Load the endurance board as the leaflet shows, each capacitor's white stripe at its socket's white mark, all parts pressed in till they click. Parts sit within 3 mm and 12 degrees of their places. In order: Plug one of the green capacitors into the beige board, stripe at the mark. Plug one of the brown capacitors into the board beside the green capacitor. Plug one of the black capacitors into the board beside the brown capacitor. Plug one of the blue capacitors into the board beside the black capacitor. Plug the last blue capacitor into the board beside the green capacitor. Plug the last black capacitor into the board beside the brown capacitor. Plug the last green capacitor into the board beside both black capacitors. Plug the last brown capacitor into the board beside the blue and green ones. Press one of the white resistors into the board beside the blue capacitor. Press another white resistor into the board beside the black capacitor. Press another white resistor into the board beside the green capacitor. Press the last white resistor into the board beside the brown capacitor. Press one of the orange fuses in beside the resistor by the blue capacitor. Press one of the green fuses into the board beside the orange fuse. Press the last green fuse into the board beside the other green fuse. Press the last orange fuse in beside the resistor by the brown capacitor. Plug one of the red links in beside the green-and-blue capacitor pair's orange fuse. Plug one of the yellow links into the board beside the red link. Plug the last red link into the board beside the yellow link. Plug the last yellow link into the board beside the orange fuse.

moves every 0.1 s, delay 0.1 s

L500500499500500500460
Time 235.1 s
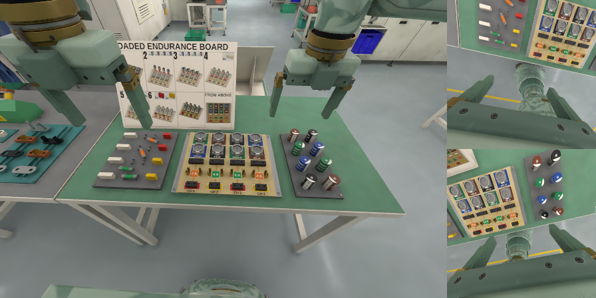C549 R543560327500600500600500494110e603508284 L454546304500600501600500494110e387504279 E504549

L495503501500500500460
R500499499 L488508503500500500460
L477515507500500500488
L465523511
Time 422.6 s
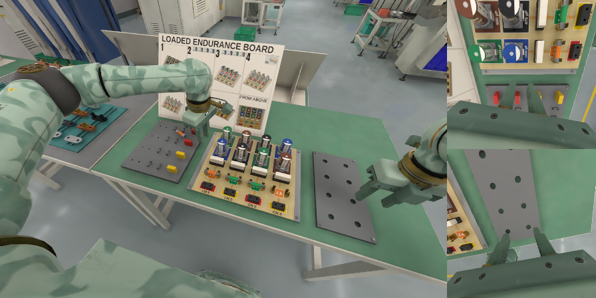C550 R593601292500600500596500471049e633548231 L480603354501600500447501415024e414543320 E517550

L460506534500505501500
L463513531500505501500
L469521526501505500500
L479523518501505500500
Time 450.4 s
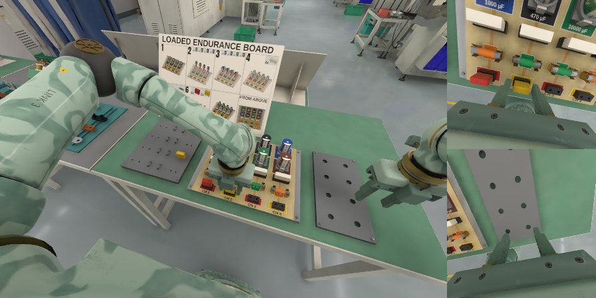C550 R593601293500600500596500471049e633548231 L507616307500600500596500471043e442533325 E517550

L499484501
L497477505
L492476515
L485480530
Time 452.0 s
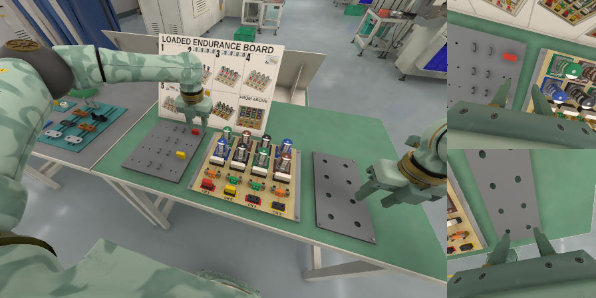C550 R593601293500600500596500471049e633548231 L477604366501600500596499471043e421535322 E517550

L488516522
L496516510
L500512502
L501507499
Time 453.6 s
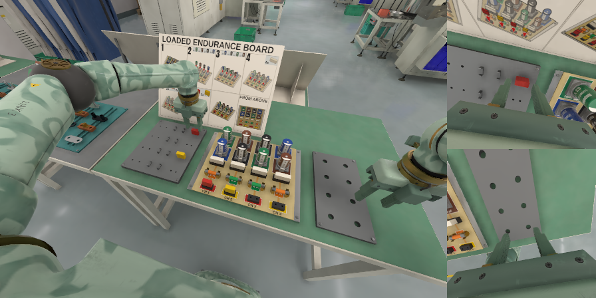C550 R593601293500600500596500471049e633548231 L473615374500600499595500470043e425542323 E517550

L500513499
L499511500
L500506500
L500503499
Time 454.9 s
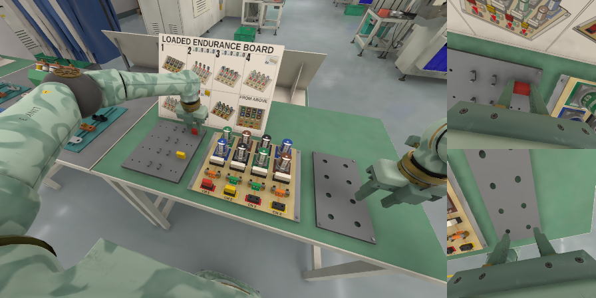C550 R593601293500600500596500471049e633548231 L473620374500600499595500470030e426544323 E517550

L500485499
L501476499
L505468493
L512462483
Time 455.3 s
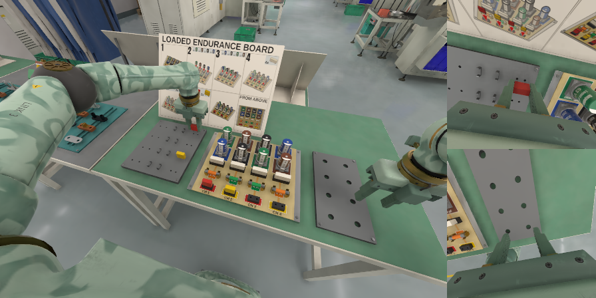C550 R593601293500600500596500471049e633548231 L474611373500600500595500470030e424539323 E517550

L520464472
L527474462e498476498
L531485456
L533492454
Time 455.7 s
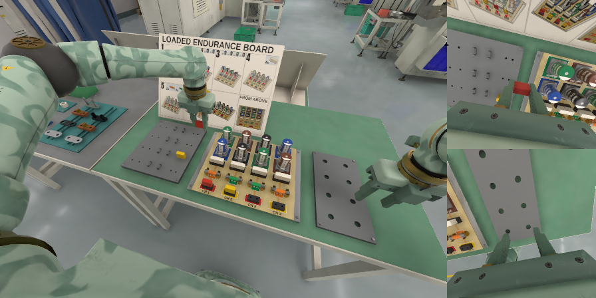C550 R593601293500600500596500471049e633548231 L484600359500600500595500470030e423530322 E517550

L534496453499499499500
L534499453
L534500453
L534500453
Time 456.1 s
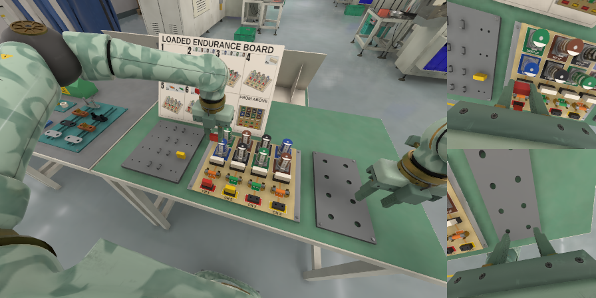C550 R593601293500600500596500471049e633548231 L498599339500600500596500471030e429526323 E517550

L534500453500500500500
L534500453
L533501453
L533504453500500499500
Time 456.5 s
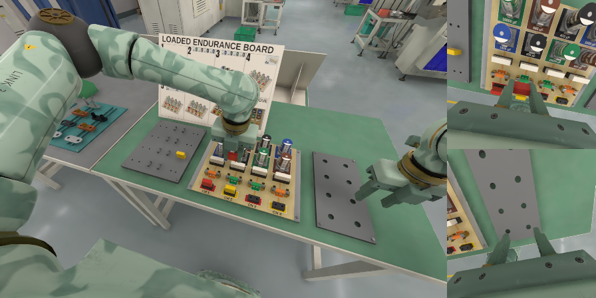C550 R593601293500600500596500471049e633548231 L512599319500600500596500471030e443523324 E517550

L531510456
L528518460
L521522470
L511521484
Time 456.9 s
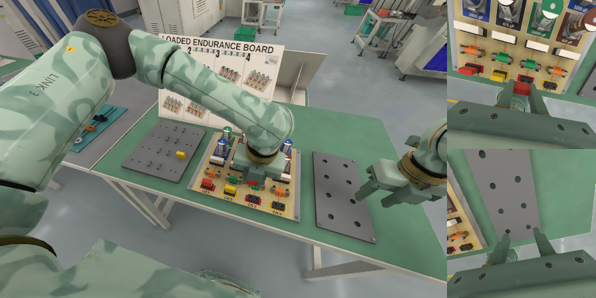C550 R593601293500600500596500471049e633548231 L523606303500600500596500471030e459525323 E517550

L504516494
L500510498
L500505500
hold
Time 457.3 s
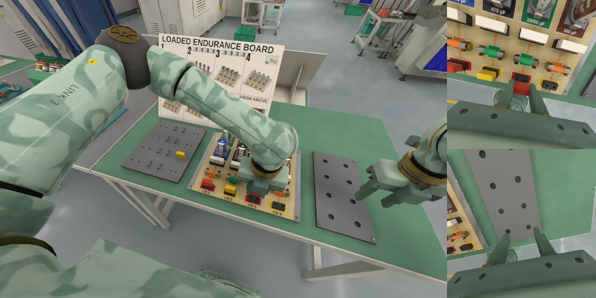C550 R593601293500600500596500471049e633548231 L525611301500600500596500471030e461529323 E517550

hold
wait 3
L499501498505500499500
L498502497509500497500
L499502497508501498500
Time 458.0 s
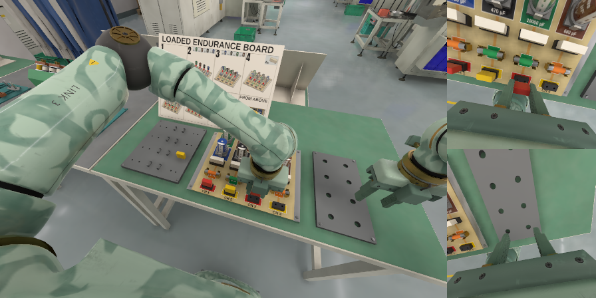C550 R593601292500600500596500471049e633548231 L525612301501600505596500471030e462527322 E517550

L500502498
L500504500
L499505500
L499505499
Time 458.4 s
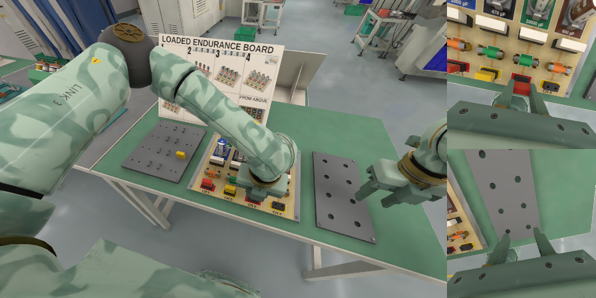C550 R593601293500600500596500471049e633548231 L524613301503600510595500470030e463528322 E517550

L499506499
L500506500
L500506500
L500506500
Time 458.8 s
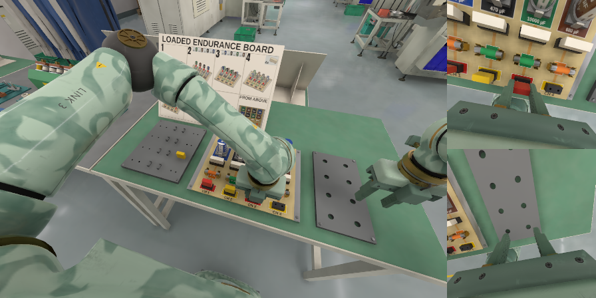C550 R593601293500600500596500471049e633548231 L524616301503600509595500470030e463530322 E517550

L500506500
L500507500
L499508500
L499509500
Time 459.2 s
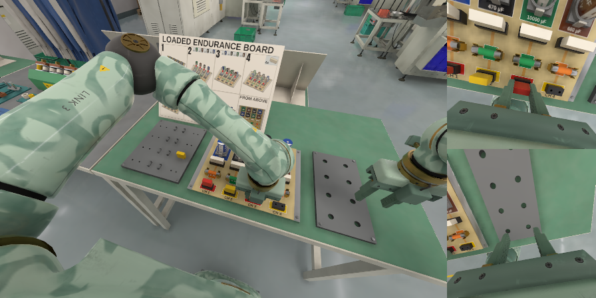C550 R593601293500600500596500471049e633549231 L525617301503600509595500470030e464531323 E517550

L499508500
L499503499
L499498499
L499496499
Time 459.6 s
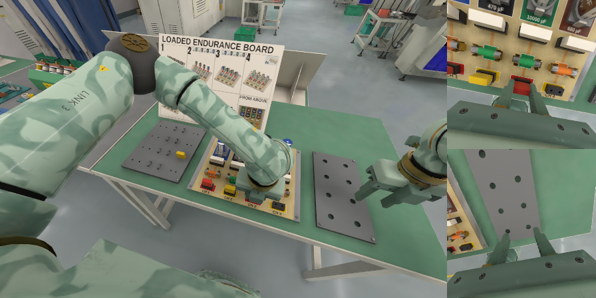C550 R593601292500600500596500471049e633548231 L524617301503600509595500470030e463530322 E517550

L500496499
hold
hold
hold
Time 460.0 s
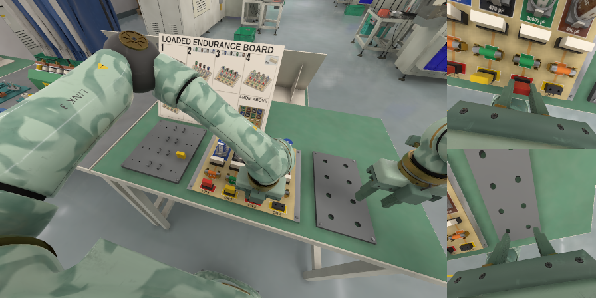C550 R593601293500600500596500471049e633548231 L524616301503600509595500470030e463530322 E517550

hold
L499499500500500500513
hold
hold
hold
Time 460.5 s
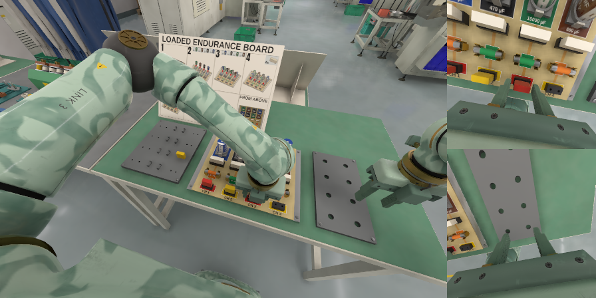C550 R593601293500600500596500471049e633548231 L524616301503600509595500470043e463529322 E517550

L500497499499499500500
L500491498497499500500
L500483499496500501500
L500476499496500501500
L500478500496500501500
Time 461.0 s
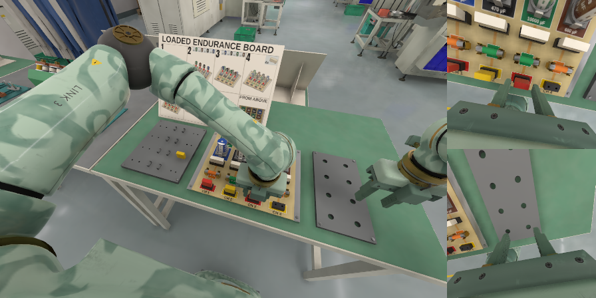C550 R593601293500600500596500471049e633548231 L524611300502600505596500471043e461525322 E517550

L500490501496500501500
L500500502497500501500
L500504501498500501500
L500503500
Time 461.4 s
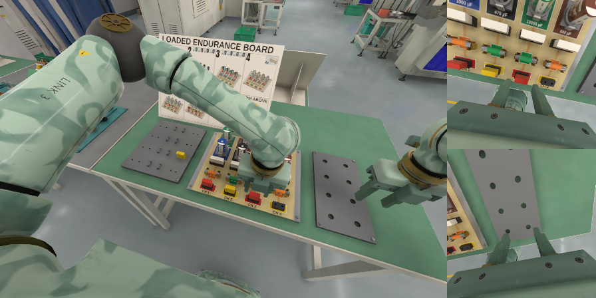C550 R593601293500600500596500471049e633548231 L524607301501600500596499471043e460525322 E517550

L500502499
hold
hold
hold
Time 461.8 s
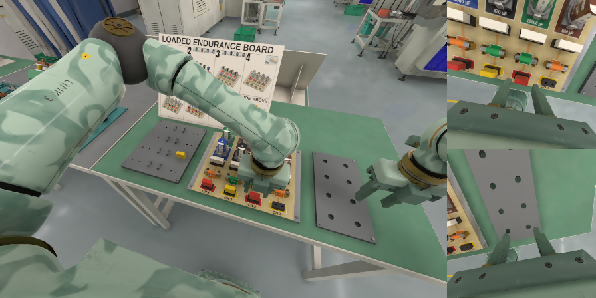C550 R593601293500600500596500471049e633548231 L524608301500600500596500471043e460526322 E517550

hold
L499504499
L499509499
L500513499
L500514500
L499514500
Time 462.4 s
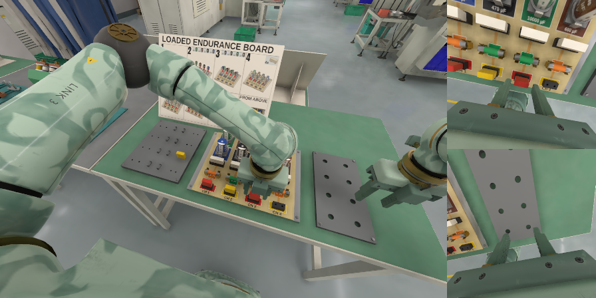C550 R593601293500600500596500471049e633548231 L524612301500600500596500471043e461529323 E517550

L499511500
L500507499
L500503499
hold
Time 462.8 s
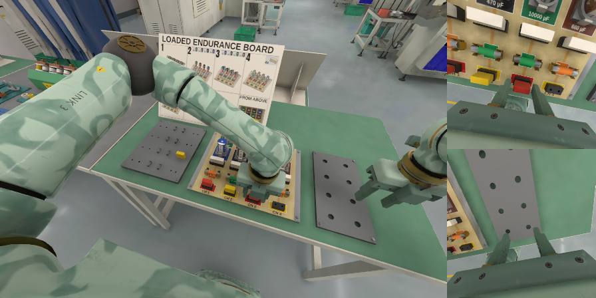C550 R593601293500600500596500471049e633548231 L524616301500600500596500471043e462532323 E517550

hold
L500500500500500500460
L500500500500500500460
L500500500500500500465
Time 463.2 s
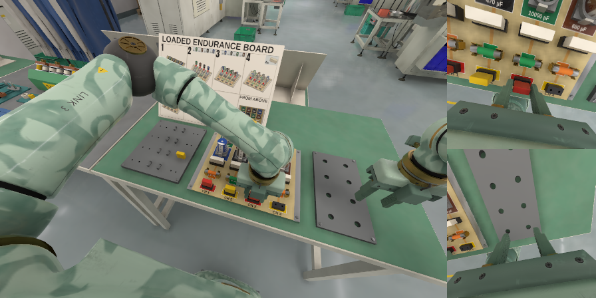C550 R593601293500600500596500471049e633548231 L524616301500600500596500471030e462532323 E517550

hold
L499498500
L499495500
L500492500
L500490499
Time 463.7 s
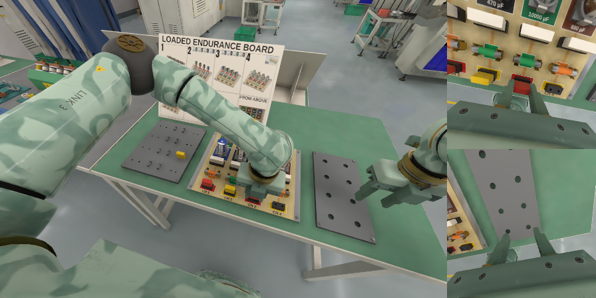C550 R593601293500600500596500471049e633548231 L524615301500600500596500471030e461530323 E517550

L500491499
L500493500
L500495500
hold
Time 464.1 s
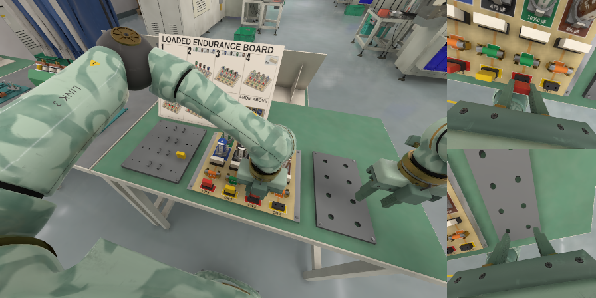C550 R593601293500600500596500471049e633548231 L524612301500600500596500471030e461528323 E517550

hold
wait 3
L500502499501501500500
L499504499
L499505499
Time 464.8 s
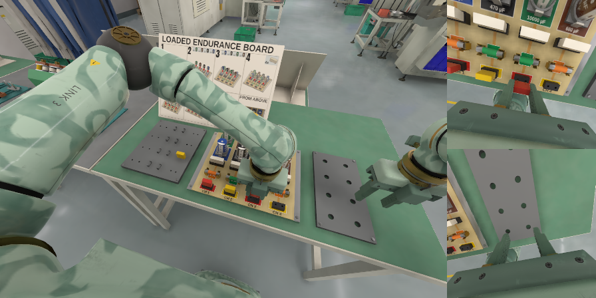C550 R593601293500600500596500471049e633548231 L524613301500600501595500470030e461529323 E517550

L500505499
L500505500
L500506500
L499506499
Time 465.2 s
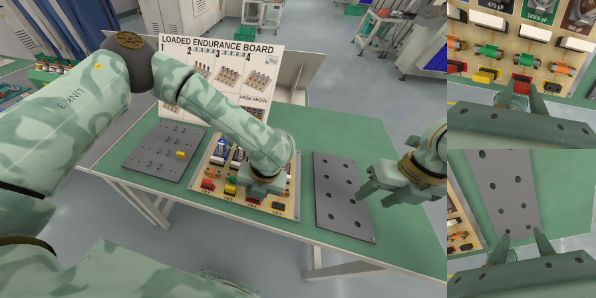C550 R593601293500600500596500471049e633548231 L524615301500600501595500470030e462530323 E517550

L499506499
L499506499
L500506499
L500509499
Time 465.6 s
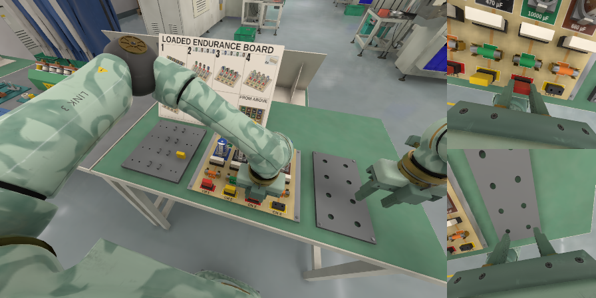C550 R593601293500600500596500471049e633549231 L524617301501600501595500470030e462532323 E517550

L499511499
hold
L499510499
L499505499
L499500499
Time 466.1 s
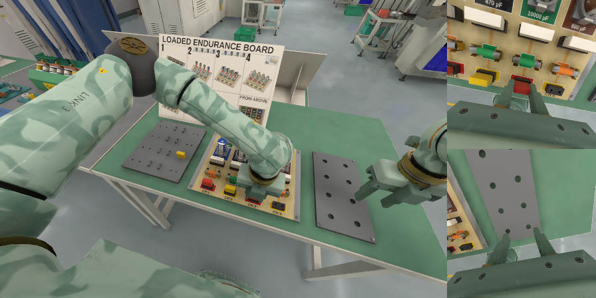C550 R593601293500600500596500471049e633549231 L525617301501600501595500470030e462532323 E517550

L499498499
hold
L500497499
hold
hold
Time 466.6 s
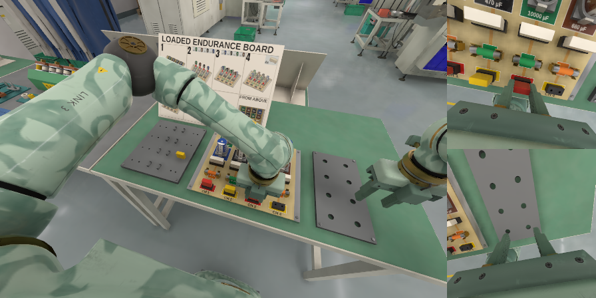C550 R593601292500600500596500471049e633548231 L524617301500600500595500470030e462532323 E517550

L499497499500500500513
hold
hold
hold
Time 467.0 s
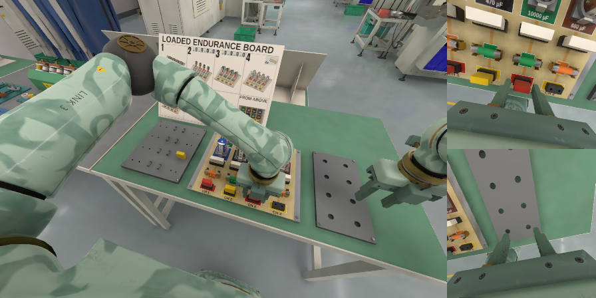C550 R593601293500600500596500471049e633548231 L524616301500600500595500470043e462531323 E517550

L500497500
L500492500
L499484500
L498476500
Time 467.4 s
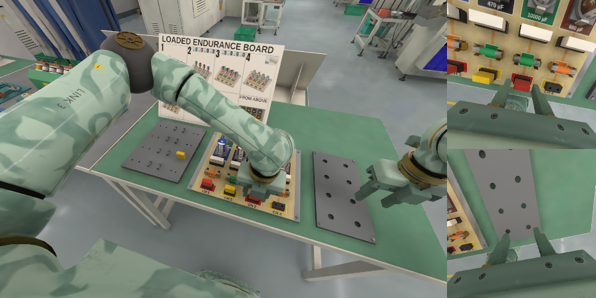C550 R593601293500600500596500471049e633548231 L524613301500600500595500470043e461529323 E517550

L491475506
L478481515e471491504
L467488522
L460493527
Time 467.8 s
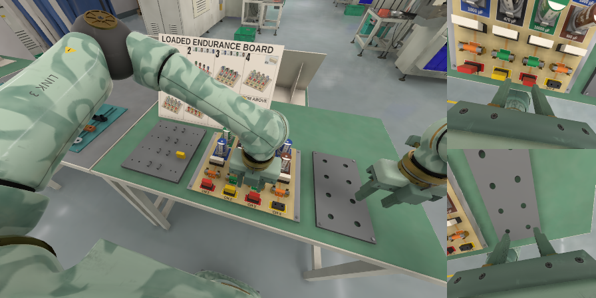C550 R593601292500600500596500471049e633548231 L516604306501600501595499470043e450524324 E517550

L457496529
L456498529499499501500
L456500530
L456500530
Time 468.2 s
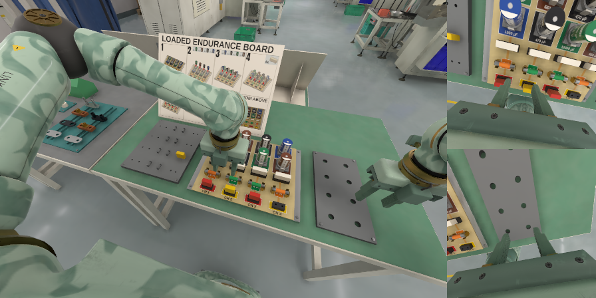C550 R593601292500600500596500471049e633548231 L498603319501600500596499471043e429524323 E517550

L456500529
L456501529
L456502529
L457504529
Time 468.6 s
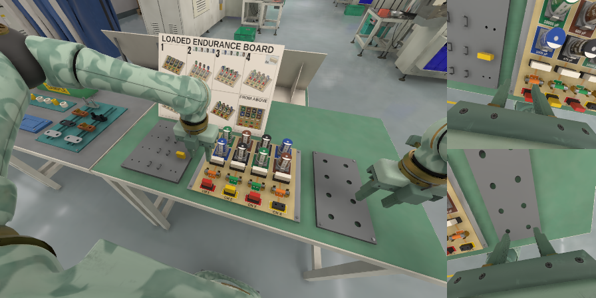C550 R593601292500600500596500471049e633548231 L479603332501600500596499471043e411527318 E517550

L459509528
L464515524
L474517516499500501500
L487514508
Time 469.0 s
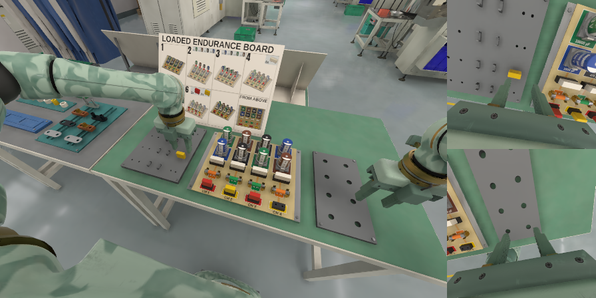C550 R593601292500600500596500471049e634548231 L465609342500600499596499471043e402532313 E517550

L496510502
L500506500
hold
L500501500
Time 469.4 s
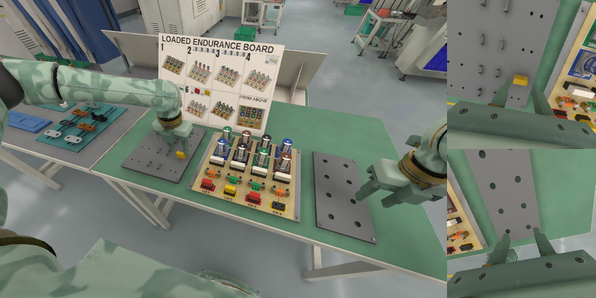C550 R593601292500600500596500471049e633548231 L463612343500600498596500471043e402533314 E517550

hold
hold
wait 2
L499504500501501499500
L498508500
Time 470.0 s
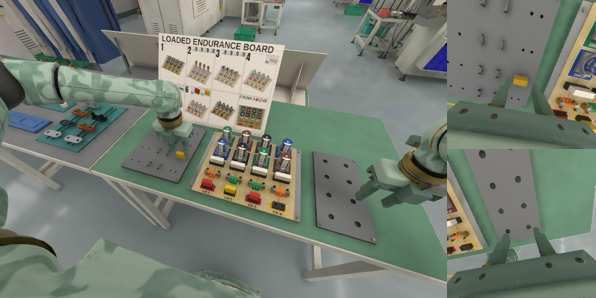C550 R593601292500600500596500471049e633548231 L463613343500600499595499470043e402534313 E517550

L498511500
L499512500501500500500
L500511500
L500510499
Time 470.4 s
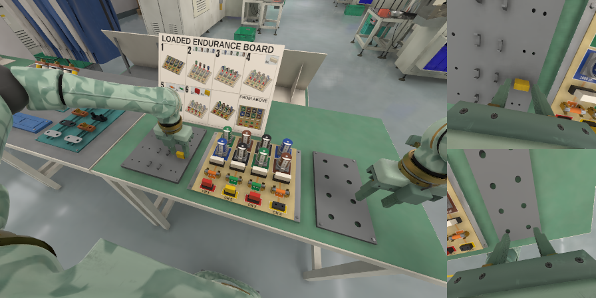C550 R593601292500600500596500471049e633548231 L463618343501600500595499470043e402536314 E517550

L500506499
L500503500
hold
hold
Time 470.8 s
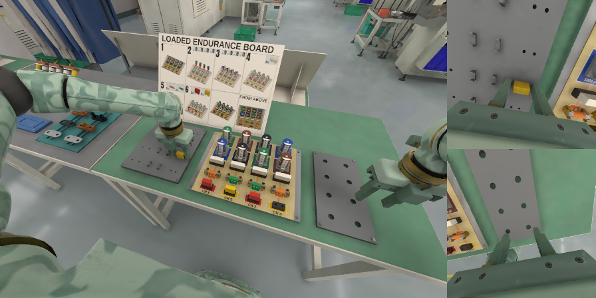C550 R593601292500600500596500471049e633548231 L463620343501600500595499470043e402537314 E517550

L500499499500500500460
L500499499500500500460
L500499500500500500470
hold
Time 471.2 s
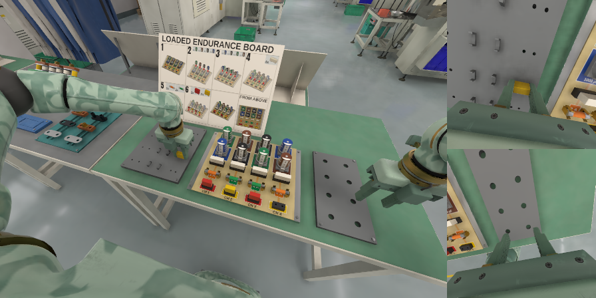C550 R593601292500600500596500471049e633548231 L463620343501600500595499470030e402537314 E517550

hold
L500495499
L500490499
L501481499
L504473498
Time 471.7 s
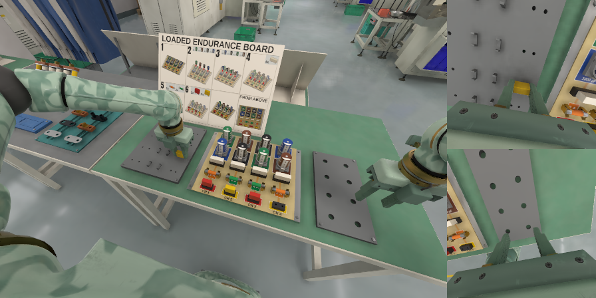C550 R593601292500600500596500471049e633548231 L463617343501600500595500470030e401535313 E517550

L515468491
L527468484
L538476477
L545485473
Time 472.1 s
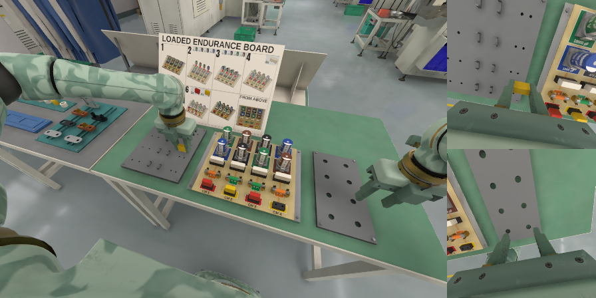C550 R593601292500600500596500471049e633548231 L471604339501600501595500470030e407529316 E517550

L548492472
L548496471500499500500
L549498471
L549499471
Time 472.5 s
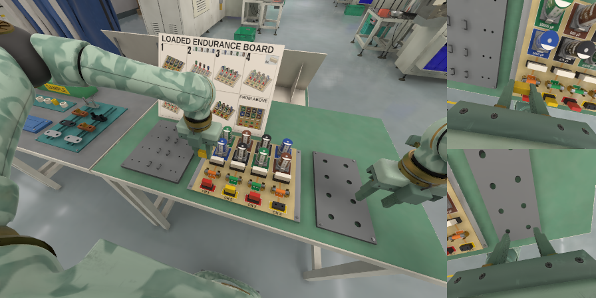C550 R593601292500600500596500471049e633548231 L491601326499600500596501471030e425525322 E517550

L548500471
L548500471
L549499471
L549499471
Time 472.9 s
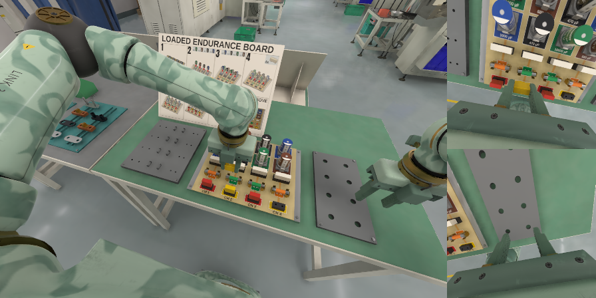C550 R593601292500600500596500471049e633548231 L512601314499600500596501471030e447523324 E517550

L548501471
L548504472
L546509473
L541513475
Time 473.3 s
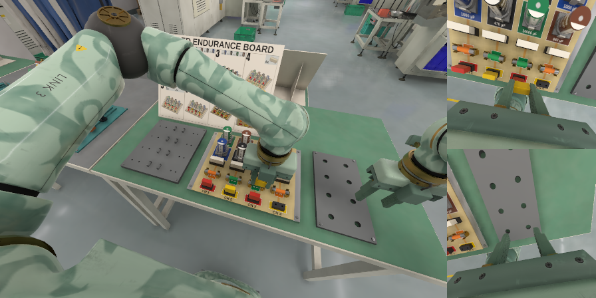C550 R593601292500600500596500471049e633548231 L532603301499600500596501471030e470524319 E517550

L528516483
L514516492501500499500
L504512498
L500506500
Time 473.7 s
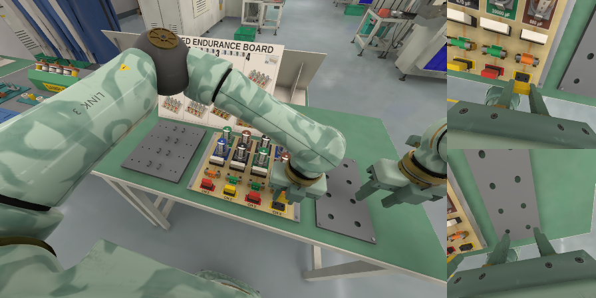C550 R593601292500600500596500471049e633548231 L542609295499600501596501471030e478529316 E517550

L499503501
hold
L500500500
hold
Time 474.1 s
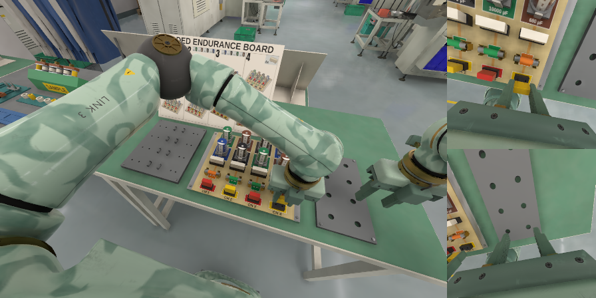C550 R593601292500600500596500471049e633548231 L542611295500600501596501471030e478529316 E517550

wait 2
L499503499499500500500
L499506498
L499507499
L500506499
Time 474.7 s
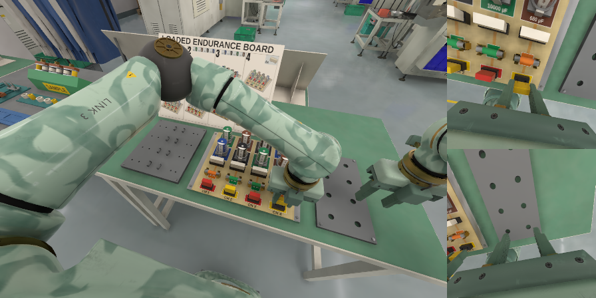C550 R593601292500600500596500471049e633548231 L542613295500600500596500471030e478531316 E517550

L500506499
L500506499
L499506499
L499505499
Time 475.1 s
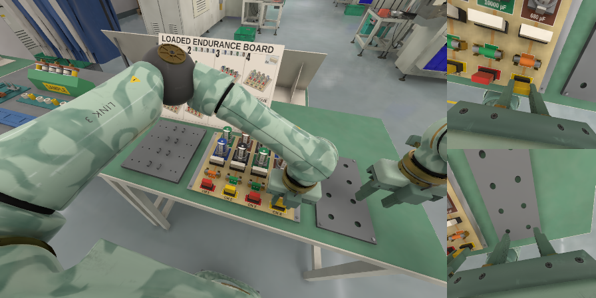C550 R593601292500600500596500471049e633548231 L542615295500600500596500471030e479533316 E517550

L499506499
L500506499
L500509499
L500511499
